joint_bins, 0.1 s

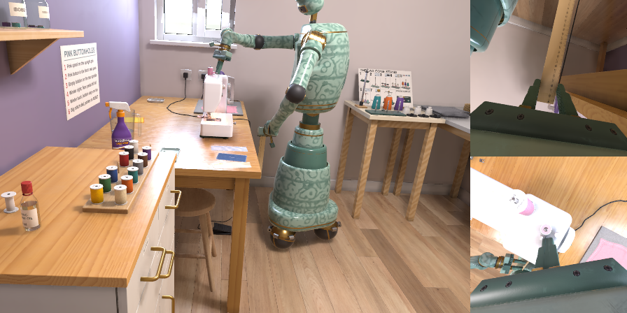R joints 91 1 -81 65 -131 95 -14, 566 71 1052, 20 23 -95, 75 -67 0, 0. L joints 24 46 -86 87 -5 23 17, 270 98 708, 22 -87 -44, 97 25 1, 33. Torso joints 364. Base. Camera 227 2175 1278, 9 -94 -33, -99 -12 6

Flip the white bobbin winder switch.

128 128 128 128 128 128 128 0 128 128 128 128 128 128 128 0 128 128 128 128
